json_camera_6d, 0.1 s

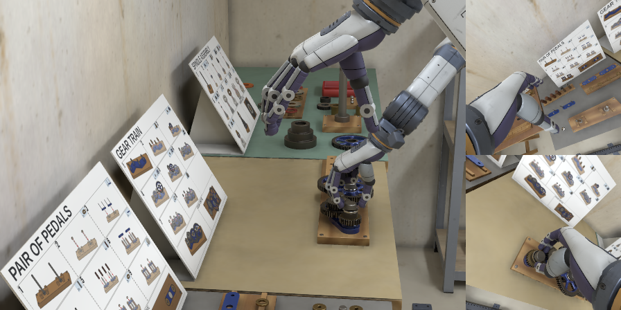R 252 99 1639, 3 94 34, -98 -3 18, 29, tips 15 24 125, 24 68 125, 6 69 125, -10 41 61, -22 40 54. L 107 -39 918, 2 94 33, 99 3 -13, 96, tips 15 12 123, 21 -106 124, 4 -106 125, -13 -107 122, -28 -104 102. Base. Camera 727, -2 -94 -33
{"right": {"position": [0.252, 0.099, 1.639], "rotation": [-0.181, 0.337, -0.924, -0.983, -0.034, 0.180], "gripper": 0.029, "thumb": [0.015, 0.024, 0.125], "index": [0.024, 0.068, 0.125], "middle": [0.006, 0.069, 0.125], "ring": [-0.010, 0.041, 0.061], "little": [-0.022, 0.040, 0.054]}, "left": {"position": [0.107, -0.039, 0.918], "rotation": [0.135, -0.332, 0.934, 0.991, 0.025, -0.134], "gripper": 0.096, "thumb": [0.015, 0.012, 0.123], "index": [0.021, -0.106, 0.124], "middle": [0.004, -0.106, 0.125], "ring": [-0.013, -0.107, 0.122], "little": [-0.028, -0.104, 0.102]}, "base": [0.000, 0.000, 0.000]}

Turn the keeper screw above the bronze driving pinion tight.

{"right": {"position": [0.252, 0.099, 1.639], "rotation": [0.196, 0.323, -0.926, -0.980, 0.089, -0.177], "gripper": 0.029, "thumb": [0.015, 0.024, 0.125], "index": [0.024, 0.068, 0.125], "middle": [0.006, 0.068, 0.125], "ring": [-0.010, 0.041, 0.063], "little": [-0.022, 0.041, 0.058]}, "left": {"position": [0.107, -0.039, 0.919], "rotation": [0.135, -0.331, 0.934, 0.991, 0.025, -0.134], "gripper": 0.096, "thumb": [0.015, 0.012, 0.123], "index": [0.021, -0.106, 0.124], "middle": [0.004, -0.106, 0.125], "ring": [-0.013, -0.107, 0.122], "little": [-0.028, -0.104, 0.102]}, "base": [0.000, 0.000, 0.000]}
